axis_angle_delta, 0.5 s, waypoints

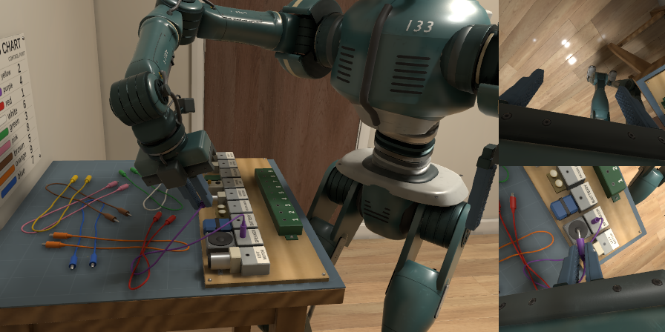R 456 -108 127, -49 4 -87, -54 77 35, 10. L 379 334 227, 0 0 -100, 0 -100 0, 110. Base. Camera 862 368 444, -68 -63 -37, -69 72 5

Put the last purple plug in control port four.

right position: -7.7 -4.2 3.9; rotation: 0.81 -0.06 0.58 48.7; gripper: 0.0
left position: 0.0 0.0 0.0
base: 0.0 0.0 0.0
